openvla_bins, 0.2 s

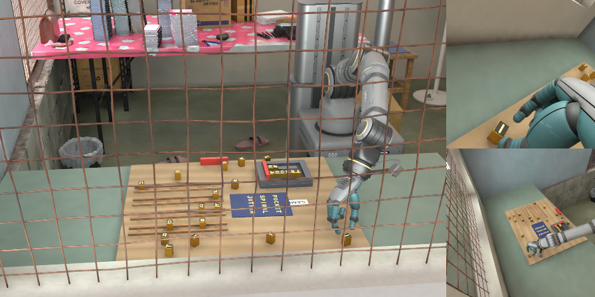R 268 174 1181, 12 97 23, -90 20 -38, 14, tips 13 21 104, 13 57 105, 5 37 62. Base. Camera 743, -1 -89 -45

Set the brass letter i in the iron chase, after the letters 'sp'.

131 139 127 128 129 129 39 128 130 128 128 128 128 128 128 128 128 128 128
